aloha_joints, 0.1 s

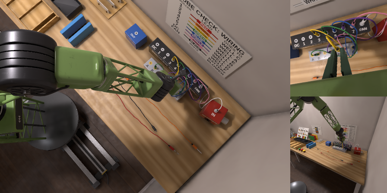R joints 4 44 100 54 22 -89, 971 13 165, 38 28 -88, 59 -81 0, 11. Torso joints 740. Camera 826 -223 1188, -1 17 -99, 99 -14 -3
[0.067, 0.770, 1.748, 0.949, 0.385, -1.552, 0.10, 0.740]

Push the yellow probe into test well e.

[0.065, 0.766, 1.803, 1.215, 0.363, -1.796, 0.00, 0.740]
